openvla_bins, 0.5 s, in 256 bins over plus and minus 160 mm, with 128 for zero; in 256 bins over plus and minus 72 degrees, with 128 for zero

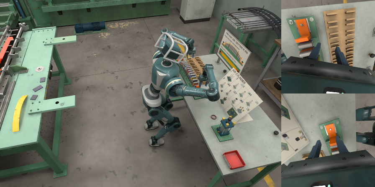R 573 -75 1747, 2 67 74, -99 12 -8, 48. L 537 -399 2065, 20 53 82, 97 0 -24, 48. Base. Camera 2229, -1 -68 -73

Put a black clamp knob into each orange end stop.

161 159 82 128 134 136 111 185 148 127 144 158 140 111 128 128 128
